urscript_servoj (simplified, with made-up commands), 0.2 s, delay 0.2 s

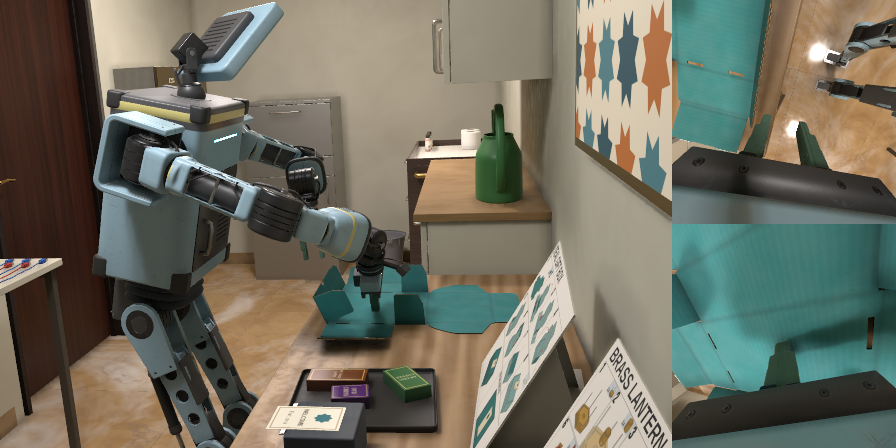R joints 83 18 -101 76 87 -50 56, 480 -6 15, 0 37 -93, 2 -93 -37, 0. L joints 69 54 -84 140 55 -85 -5, 285 183 102, 11 -9 -99, -99 -2 -11, 36. Torso joints 495. Base. Camera 725 -1728 612, -19 96 -21, 98 18 -6
right: servoj([1.4553, 0.3078, -1.7705, 1.3344, 1.5269, -0.8780, 0.9728])
right: rq_move(255)
left: servoj([1.2002, 0.9501, -1.4625, 2.4394, 0.9569, -1.4810, -0.0829])
left: rq_move(172)
set_torso([0.495])
set_base([0.000, 0.000, 0.0000])

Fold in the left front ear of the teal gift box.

right: servoj([1.4403, 0.2928, -1.7799, 1.3062, 1.5180, -0.8685, 0.9594])
left: servoj([1.1759, 0.9579, -1.4750, 2.4142, 0.9221, -1.4501, -0.1042])
set_torso([0.494])
